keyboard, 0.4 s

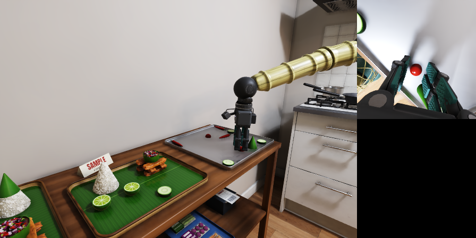R 256 313 766, 0 100 0, 18 0 98, 38. Camera 1195, 0 26 97, 100 0 0

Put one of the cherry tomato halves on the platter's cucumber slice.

> f8 x1
